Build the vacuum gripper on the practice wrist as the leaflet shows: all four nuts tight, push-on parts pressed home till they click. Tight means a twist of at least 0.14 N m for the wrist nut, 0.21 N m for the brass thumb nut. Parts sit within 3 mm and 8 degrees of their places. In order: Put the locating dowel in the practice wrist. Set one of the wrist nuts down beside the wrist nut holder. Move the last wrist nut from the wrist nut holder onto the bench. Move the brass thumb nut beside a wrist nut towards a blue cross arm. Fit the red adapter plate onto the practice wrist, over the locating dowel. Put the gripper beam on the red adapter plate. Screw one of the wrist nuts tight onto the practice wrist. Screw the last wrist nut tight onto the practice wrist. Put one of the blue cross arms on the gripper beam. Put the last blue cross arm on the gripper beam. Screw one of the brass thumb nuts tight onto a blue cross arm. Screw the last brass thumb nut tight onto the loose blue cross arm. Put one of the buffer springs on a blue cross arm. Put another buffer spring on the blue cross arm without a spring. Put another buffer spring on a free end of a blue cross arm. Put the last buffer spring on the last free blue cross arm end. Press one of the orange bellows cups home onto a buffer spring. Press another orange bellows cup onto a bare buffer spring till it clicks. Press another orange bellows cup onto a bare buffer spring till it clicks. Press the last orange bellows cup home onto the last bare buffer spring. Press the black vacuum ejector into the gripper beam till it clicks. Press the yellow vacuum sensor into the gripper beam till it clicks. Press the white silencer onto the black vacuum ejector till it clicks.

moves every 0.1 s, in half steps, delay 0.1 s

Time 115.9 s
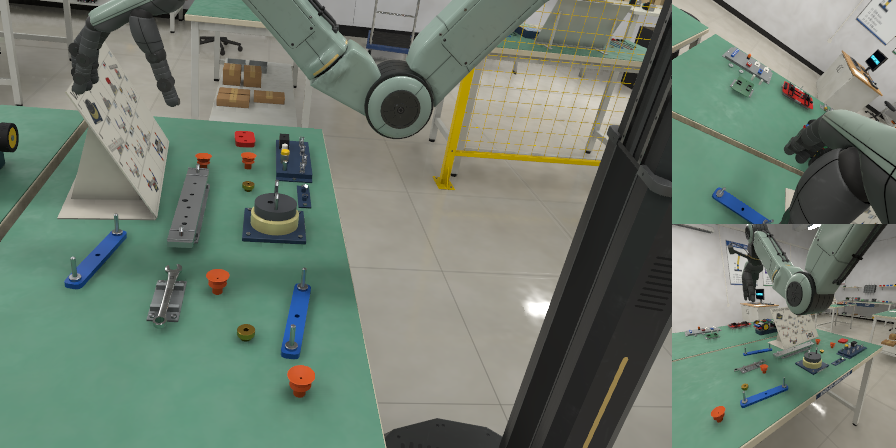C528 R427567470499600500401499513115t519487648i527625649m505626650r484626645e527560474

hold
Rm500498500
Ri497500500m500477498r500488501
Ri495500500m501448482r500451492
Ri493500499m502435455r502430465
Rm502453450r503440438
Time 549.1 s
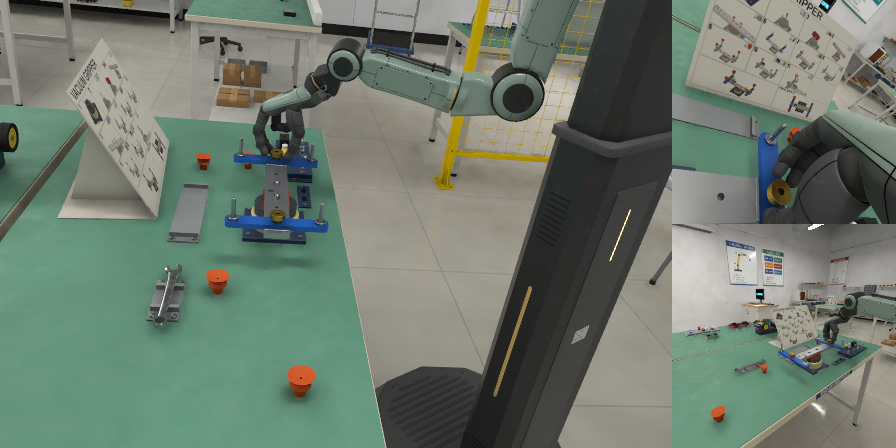C528 R478624567496600502406496534034t519530648i531583650m508583650r487549579e594570545

R500498500498452501500
R498500501498450501500
R498500501498448501500
R501498502498460501500
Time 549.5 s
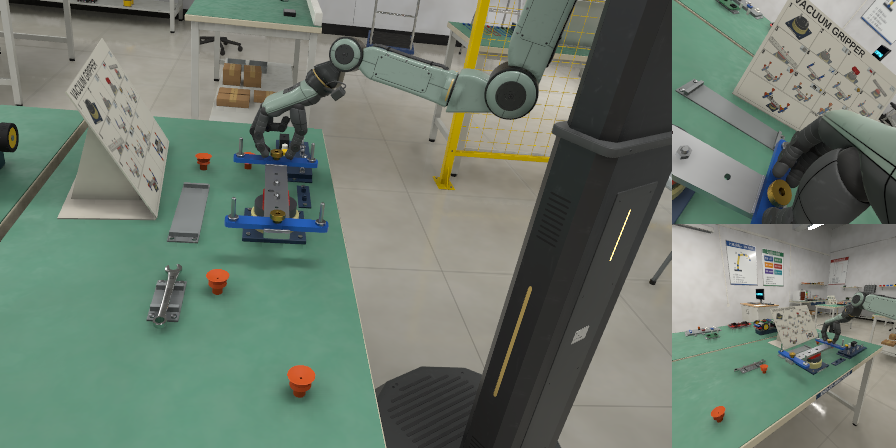C528 R478624567496600500401496491034t519530648i531583650m508583650r487548580e591570548

R501498502500482500500
R500500500
hold
hold
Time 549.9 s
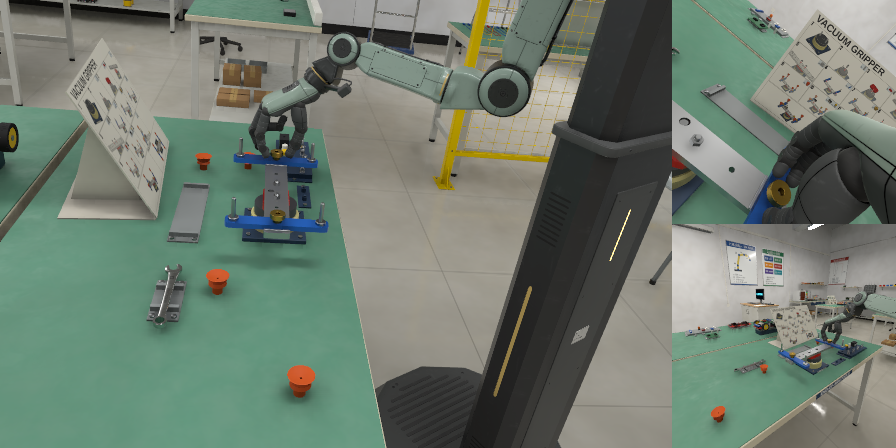C528 R478624567496600500402496483034t519530648i531583650m508583650r487548580e590570548

Rt500503500i500498500m500496500
Rt500504500i500496500m500495500
Rt500504500m500495500
Rt500504500i500496500m500495500
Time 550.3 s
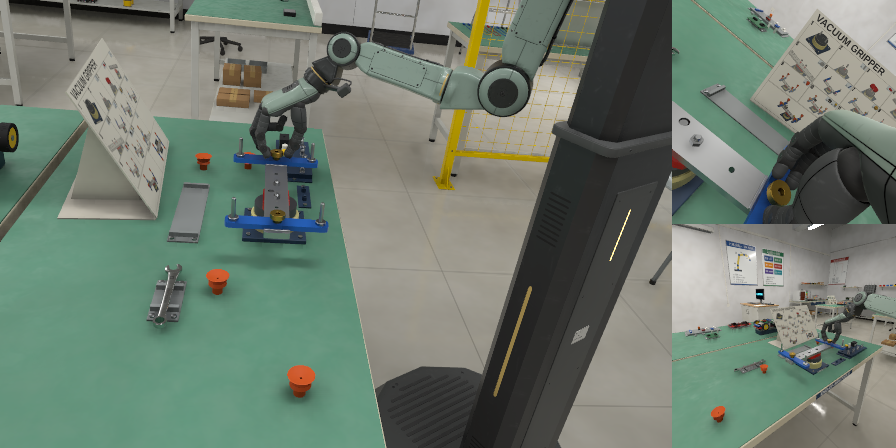C528 R478624567496600499402496483027t520533648i531580650m508578650r487548580e590570548

Rt500504500i500496500m500495500
Ri500496500m500495500
Rt500499500i500496500m500500499
Rt500507498i499498499m500496498
Rt502524493i498490497m499488495r500500497
Rt504537485i497484494m499481492r500500496
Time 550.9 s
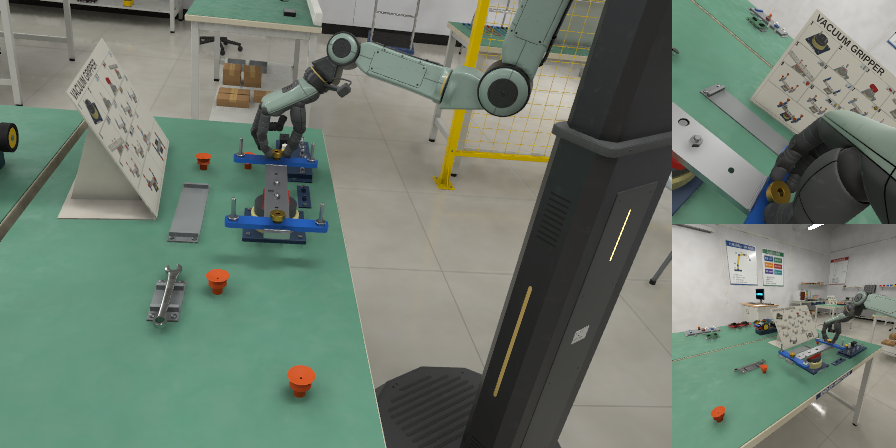C528 R478624567496600499402496483021t520536648i531576650m508575650r487548580e590570548

R500500500500512500500t503529490i498487496m499485494
R500500500500534500500t503529489i498486495m500485494r500500497
R501500497500548500500r500500497
R501502497500550500500t503531488i498484495m500485493r500500497
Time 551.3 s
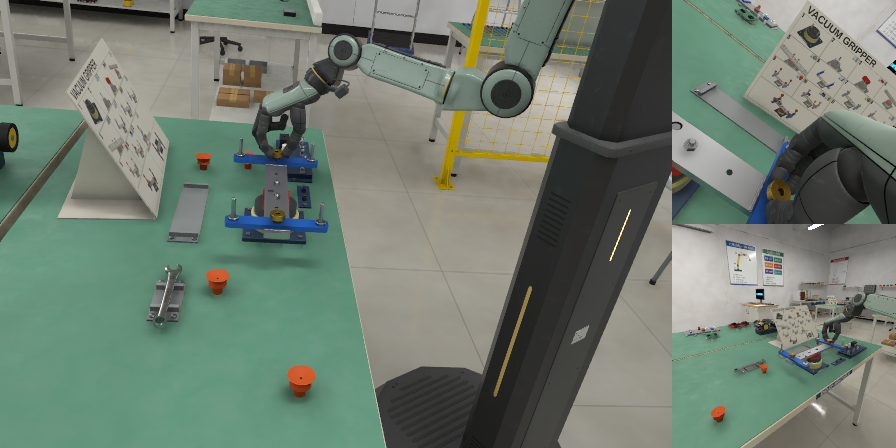C528 R478624567496600500400496495018t520538648i530576649m508574650r487548575e592570547

R500502500499550498500t505536484i498482493m499481491r500501497
R502502499501550497500t506540482i497480493m498479490r500501497
R501502497502550499500r500501497
R499502498500552500500t506536485i497482494m499481491r500501497
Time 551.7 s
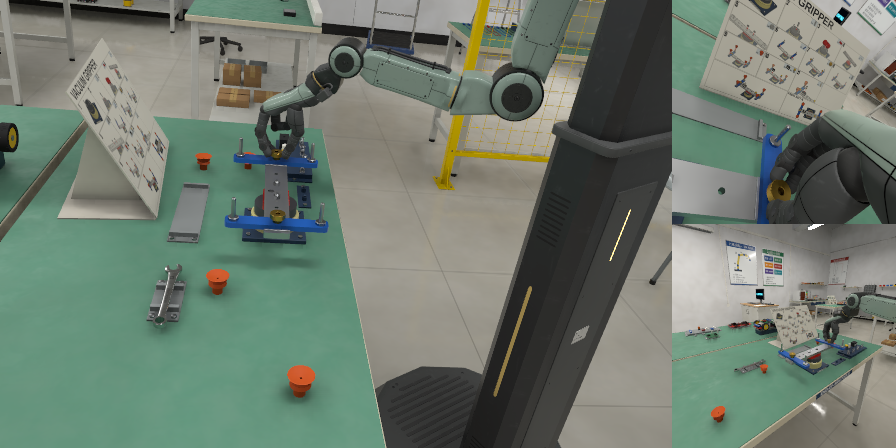C528 R478624567497600501406497533017t518538648i531575649m508574650r487549571e594570545

R498502501500554500500t508539482i497480492m501480490
R500502500502554499500r500501498
R500500500502548499500i496481493r500502499
R500502500500538500500
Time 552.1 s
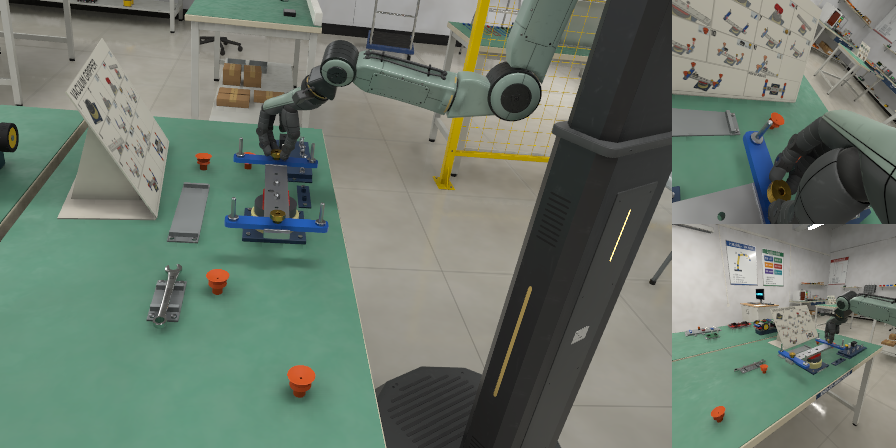C528 R478624567497600503426496568016t516538648i532574649m508574650r487550568e591570544

R500500500499530498500
R501500502499526498500t513540482
R501502502502524499500
R501500502502526499500
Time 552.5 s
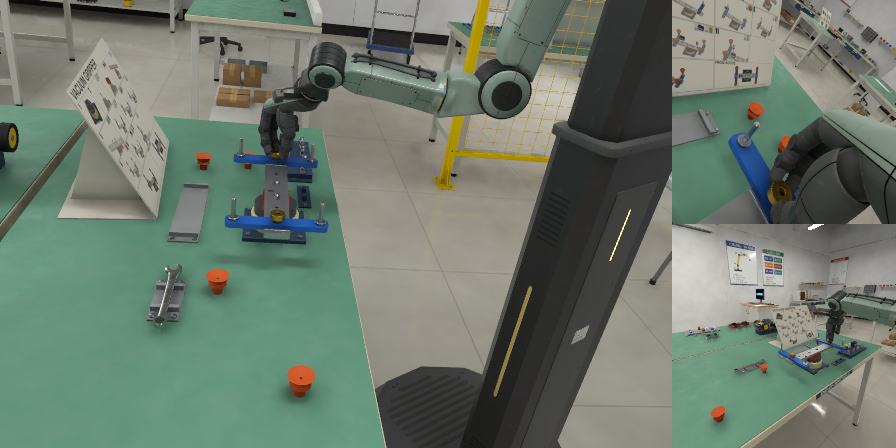C528 R478624566497600503445496583016t514539648i532573649m508575650r487552568e586569543

R501500502499526498500
R501502502499526498500t516540482m498478489
R501500502499526498500
R501500502499526498500
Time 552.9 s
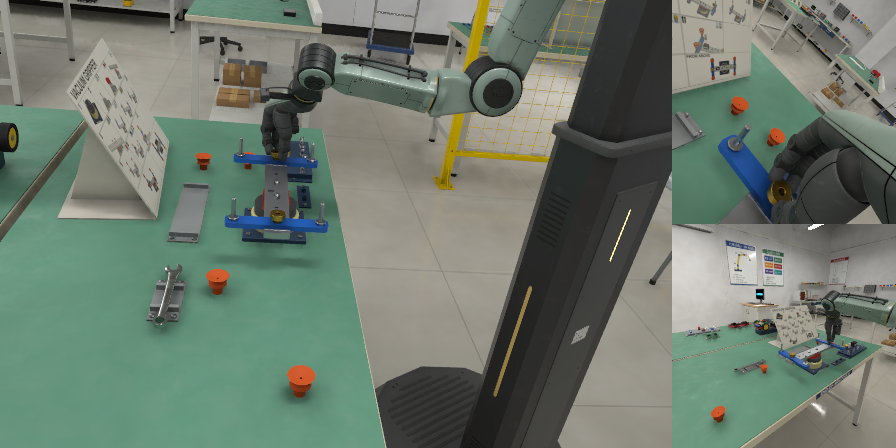C528 R478624566498600504462495592015t513539647i533573649m508574650r487552568e580568542

R496500500500526500500t516539481i495478491m501486493
R495500499500526500500
R495500499500526500500
R494500501500526500500t517539481i493477490
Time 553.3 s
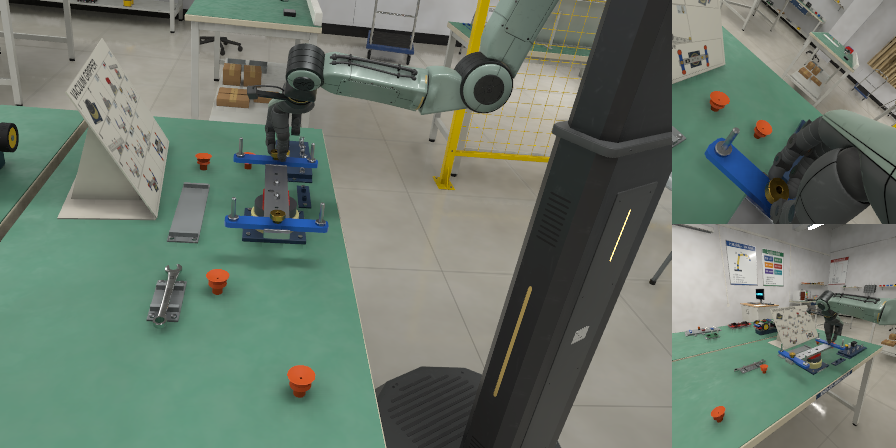C528 R479624567499600504480496598013t514540647i534575650m507569648r487552568e575567542

R494500501500526500500
R491498501498526501500
R488498500498526501500t518539482i496474490m499491496
R487498501500526500500i497473489m500498500
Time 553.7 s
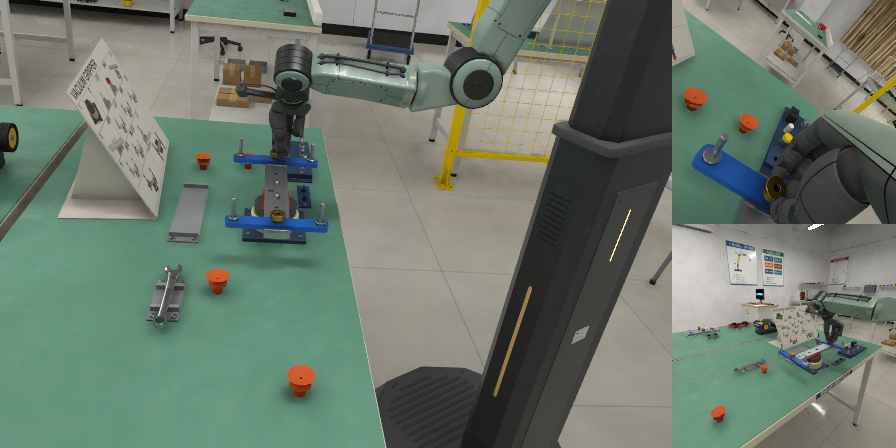C528 R479624566500600504500496600009t516542647i530577650m508561644r487552568e569565541

R485498502500524500500t518538482m500501501
R486498504498524501500
R486498504498526501500i495472488m500499500
R486498504500526500500
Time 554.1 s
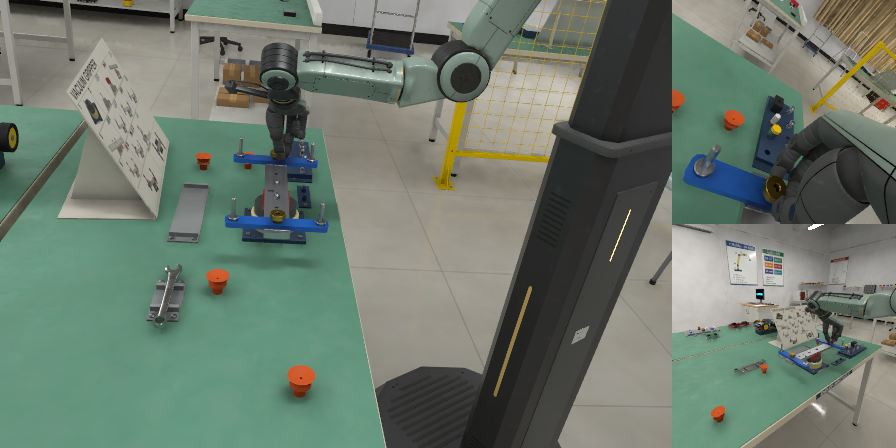C528 R479625566501600504519495598007t514543646i532577650m507562645r487552568e562562540

R486496504498524501500t522536482
R486496504498524501500
R484496505498526501500t511533484i497479492m499493495
R484496505499526503500
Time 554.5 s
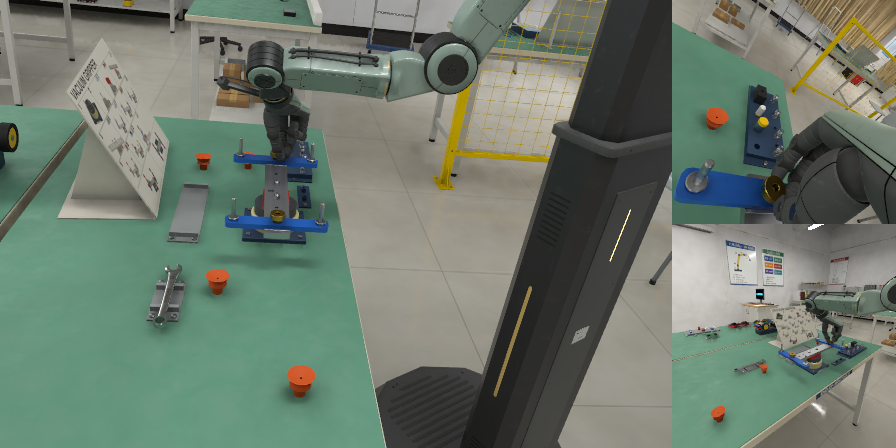C528 R480625566502600504537495593005t513544646i530576650m507561645r487552568e555559540

R485496507499520503500
R487494505498510501500t514535484i497475491m500491496
hold
Rt516535484
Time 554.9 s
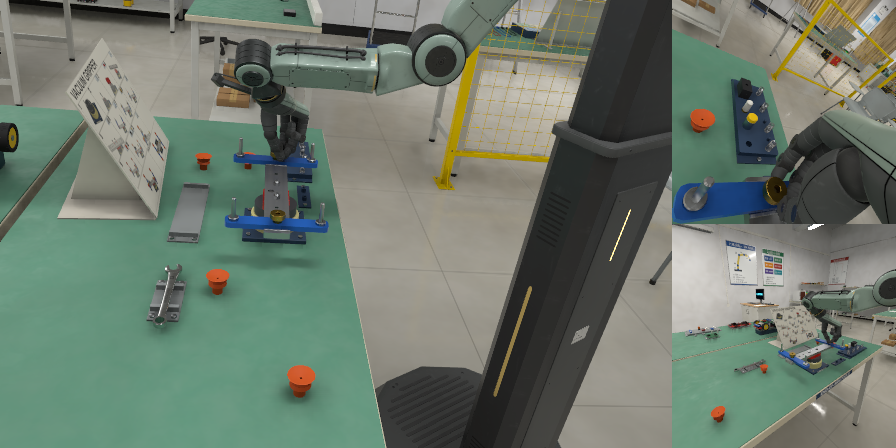C528 R479625566503600504550495586002t509546645i531575650m506560644r487552568e550556540

R487496505t516536483i496475491m500490495
Rt510523492i497485495m500494497
Rt502504499i499498499m500499499
Rt501499500i500501500m501502500
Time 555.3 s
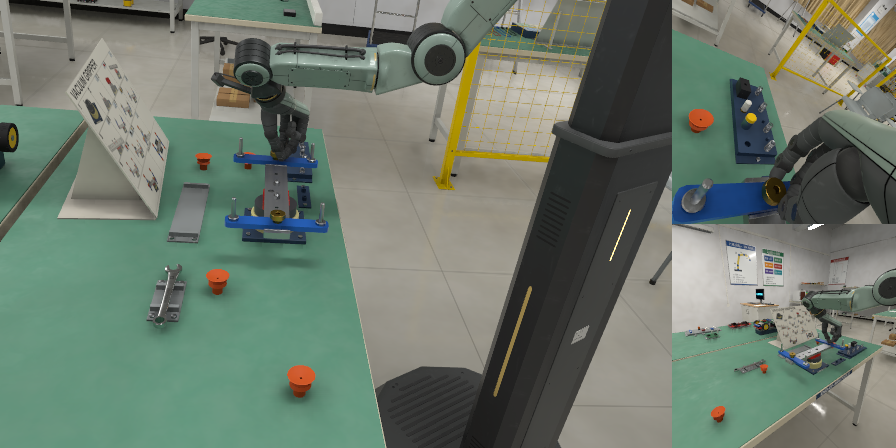C528 R479625566503600504551495586001t509547645i531575650m505559644r487552568e550556540

Rt501499500i500501500
Rt502499500i500501500m500501500
Rm500501500
Rt503497500i500504500m500505501
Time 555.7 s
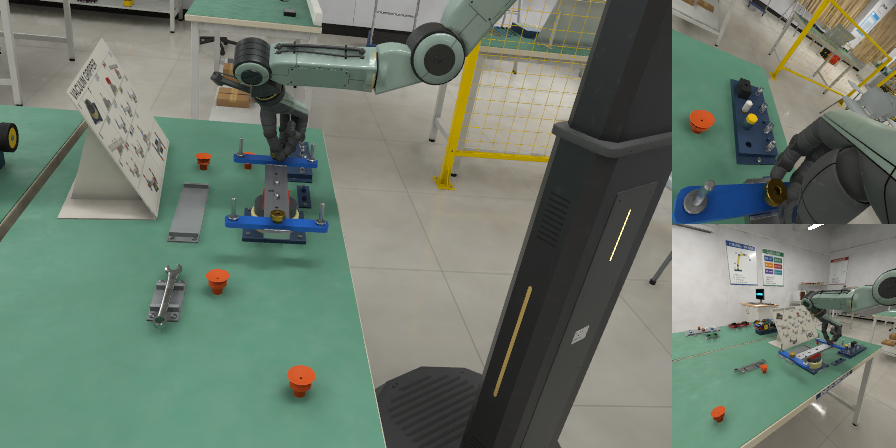C528 R479624566503600504551495586007t507543646i531577650m506561645r487552568e550556541

Rt508490502i500508500m500515503r500498505
Rt512483502i500511499m502524504r500499506
Rt513480502i500510499m503528503r500499506
Rt509487501i500505500m503515502r500499506
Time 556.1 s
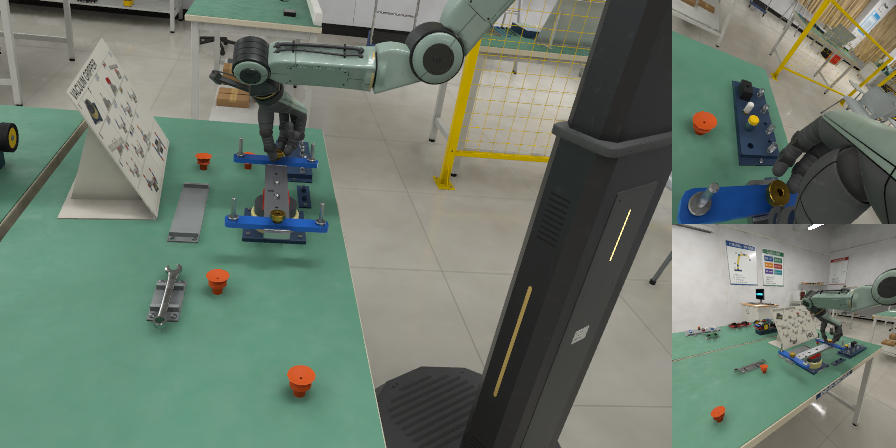C528 R478624567502600504551496586034t516531647i531586650m507580648r487551573e549556541

R500500500500500500500t502497501m501503501r500498505
R502494499t498503501i500498501m500496501r500498504
R502484499
R500478500i500497500r500500501
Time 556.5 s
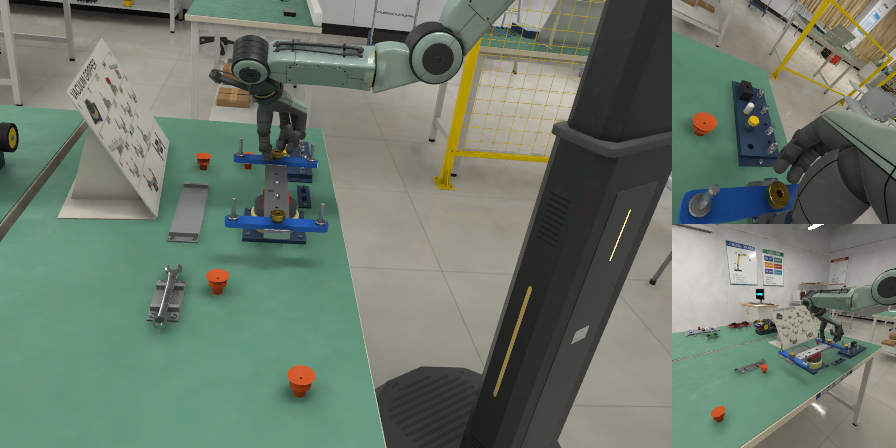C528 R478623567502600504551496586045t520524649i531589650m508588650r487548579e549556541

R498478501r500500501
R500482500
hold
hold
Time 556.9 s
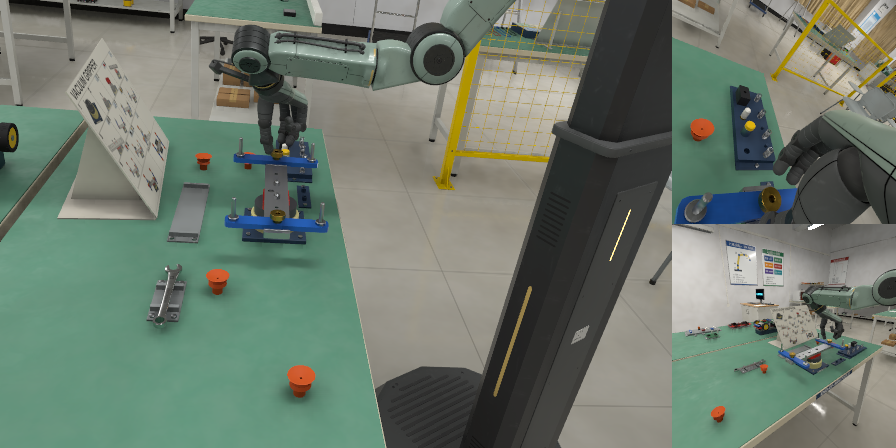C528 R477619567502600504551496586043t520525649i531587650m508587650r487548580e550556541

R500500500
hold
Ri500501500
Rt500494501i498509502m499491495
Rt499481502i495523502m498477479
Rt500469500i492530500m499468457
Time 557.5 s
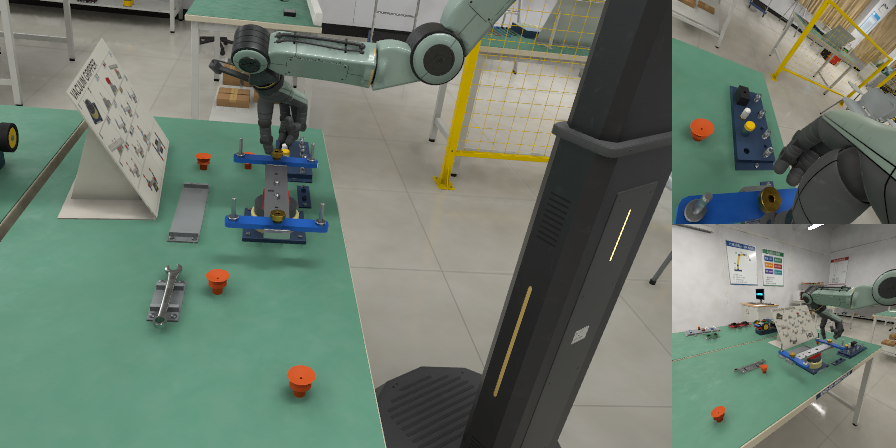C528 R477619567502600504550496586046t519522650i530592652m508581647r487548580e550556541

Rt500469497i492527496m501476449
Ri493516496m501490464
Rm501497486
Rm500500495
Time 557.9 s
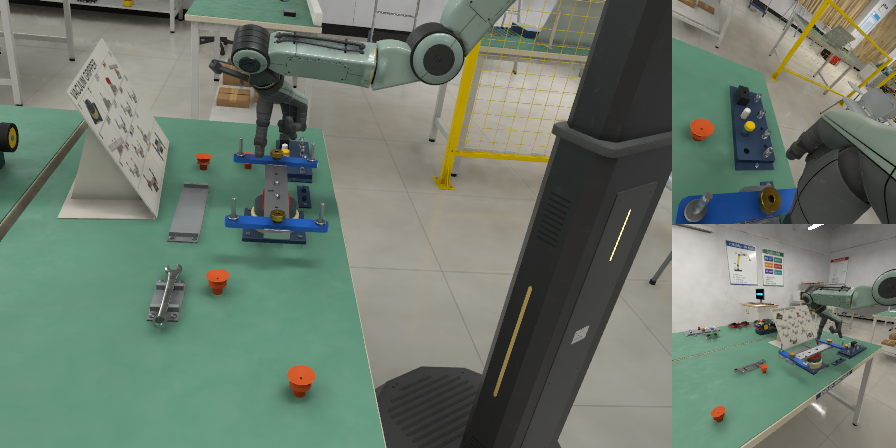C528 R477619567502600504551496586080t519488648i520623649m508552592r487548580e550556541

hold
hold
R508492514500480500500t500508501i500496501
R515484528500460500500t500512501i500493501
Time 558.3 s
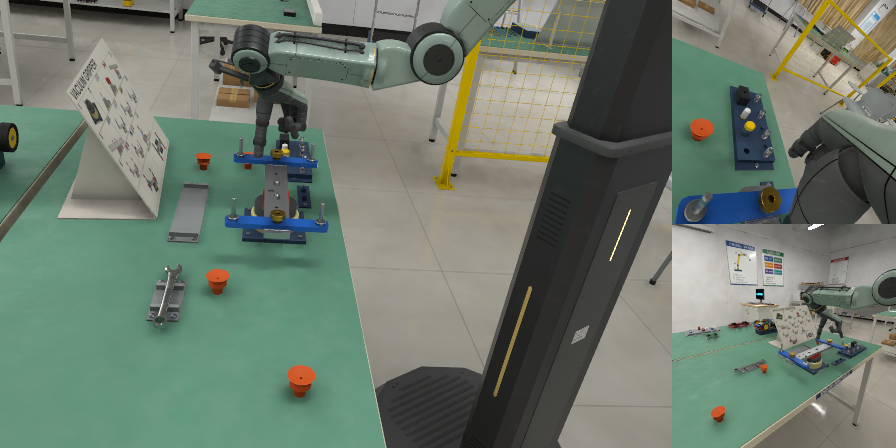C528 R478618568502600504545496589080t519489648i519624649m508552590r487548580e552557541

R521480539500450500500t500514501i500491501
R523476542501446502500t500512500i500491500
R523478542501444502500t500511500i500490500
R523478542500442500500t500511500i500490500
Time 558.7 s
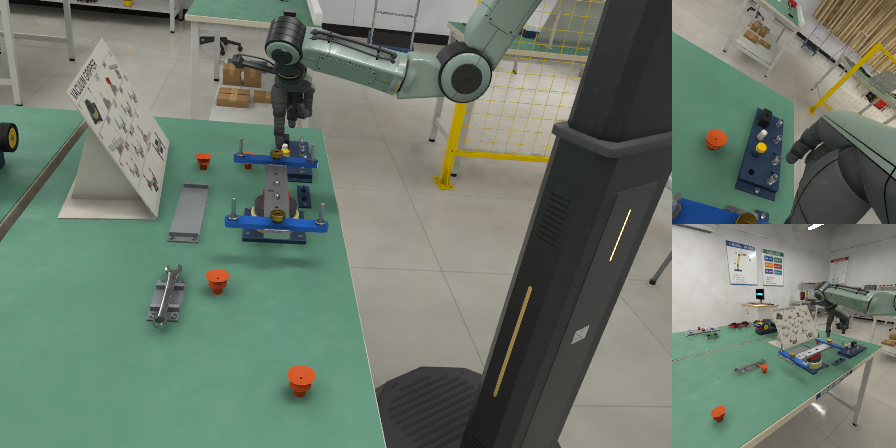C528 R482613577501600504506496600057t519506648i520611650m508552590r487548580e570565544

R521478543501442502500t500511500i500489500
R521478543501444502500t500511500i500489500
R523476542501444502500t500511500i500489500
R522476540501444502500t500509500i500489500
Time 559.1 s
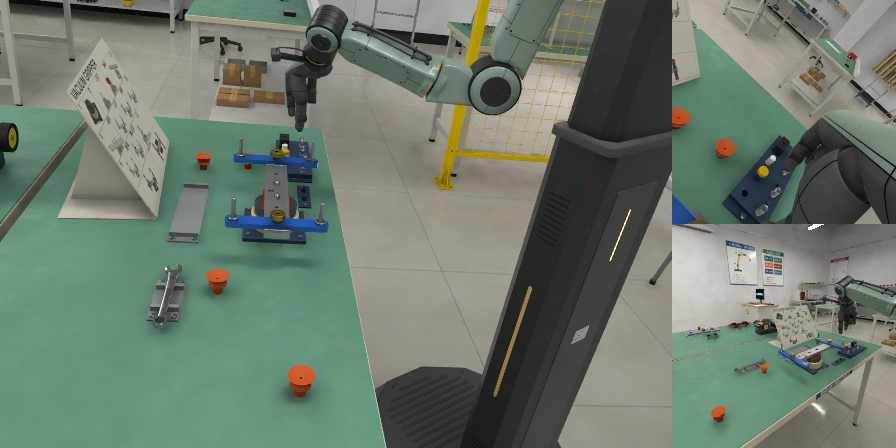C528 R487608586499600504463496593036t519519649i520597650m508552590r487548580e586569546

R522478540501446502500t500509500i500489500
R519480540501448502500t500508500i500489500
R518480538501448502500t500509500i500489500
R520478537499450503500t501504499i501493499m500500499r500500499
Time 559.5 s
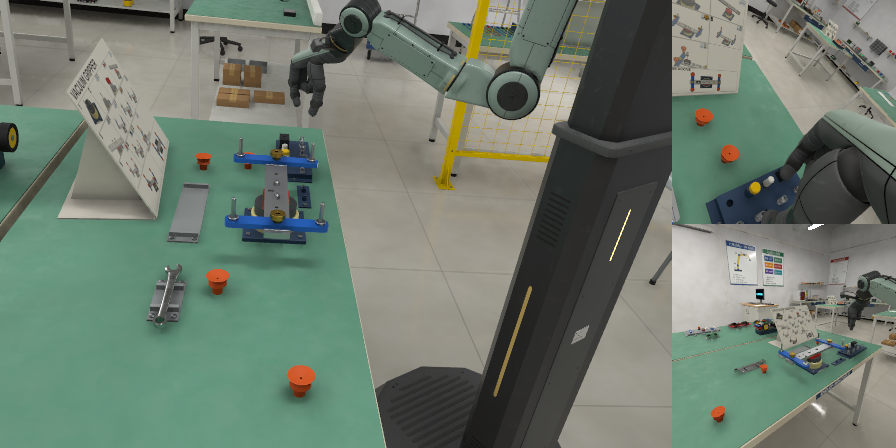C528 R491604594498600503432496573021t519528649i520585650m508552590r487548580e594570547

R518480534499456503500t500498500i500499500m500501500r500500501
R515484528501462502500t500499500i500499500r500500501
R510490520502474499500t500502501i500498501
R503496510500490500500
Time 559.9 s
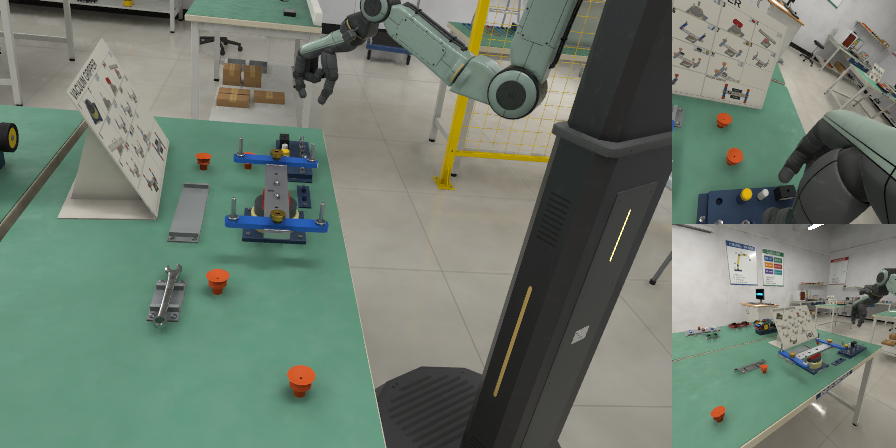C528 R494600601496600503412495547017t519530649i520581650m508553590r487548580e596570548

R501498502500498500500t501516496i502484496m500499498r500500498
Rt500501500i500499500m500499500r500500499
R499500498
R500504500m500500501
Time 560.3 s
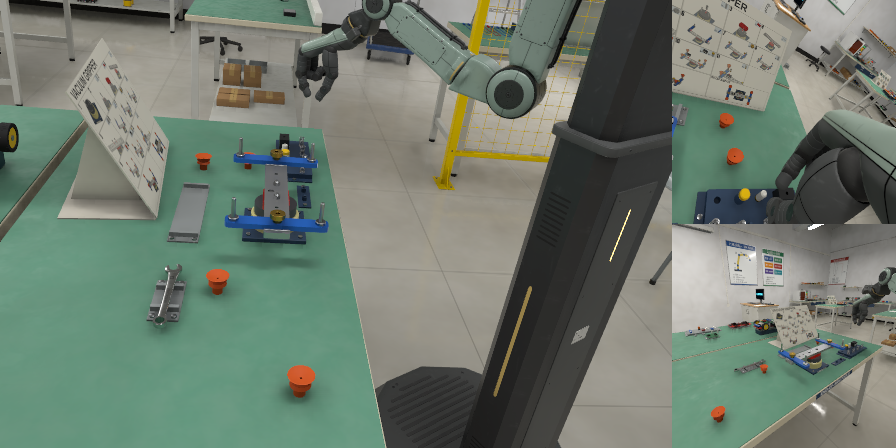C528 R494599602496600503411495546006t520538648i521574649m508552589r487548579e595570548

R500514500e500514500
R500528500e500530500
R500540500e502540499
R500550500e503542498
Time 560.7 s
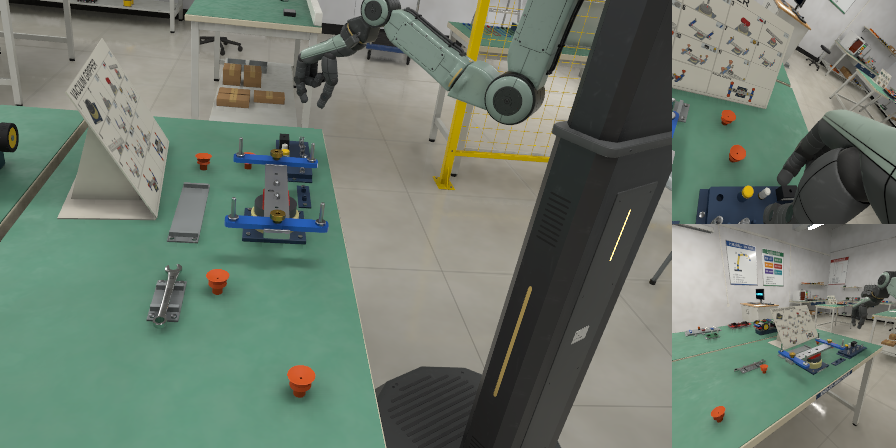C528 R494604601496600503411495546013t520533649i521578650m508552590r487548579e596574548

R500550500e503542498
R500544500e502540499
R500540500e500540500
R500538500e500540500
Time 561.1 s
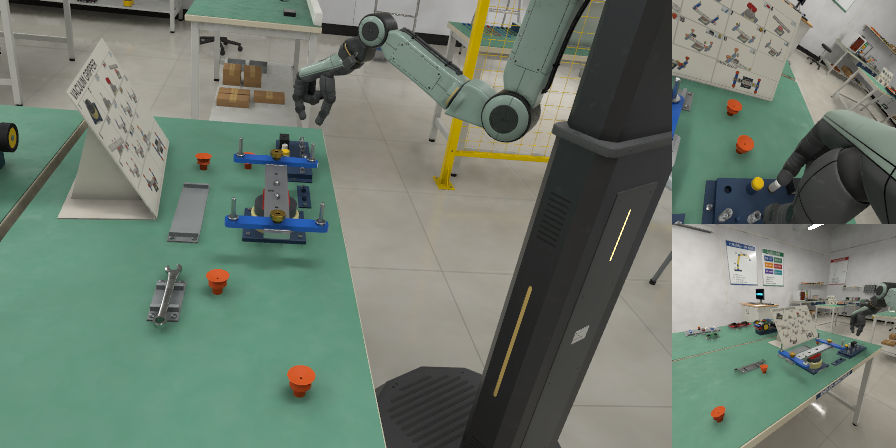C528 R494615601496600503411495546013t520533649i521578650m508552590r487548579e596583548

R500538500e500540500
R500540500e500540500
R500540500e500540500
R500538500e500540500
